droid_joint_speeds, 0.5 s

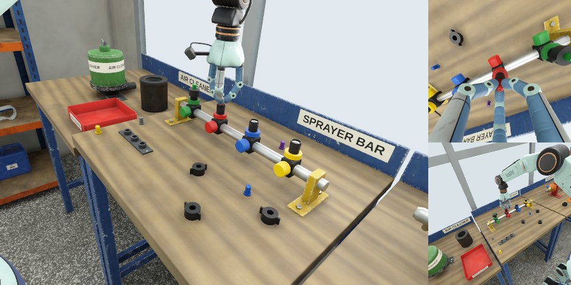R joints -11 38 69 -2 65 -20, 588 112 143, 0 0 -100, 86 52 0, 7, tips 0 -11 146, 10 6 146, -10 5 146. Torso joints 274. Base. Camera 94 -353 395, 62 60 -50, 73 -68 8

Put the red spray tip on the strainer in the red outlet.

[0.00, 0.00, 0.00, 0.00, 0.00, 0.00, 0.87, 0.000, -0.040, 0.013, 0.047, 0.027, 0.023, -0.049, 0.027, 0.023, 0.000, 0.000, 0.000, 0.000]
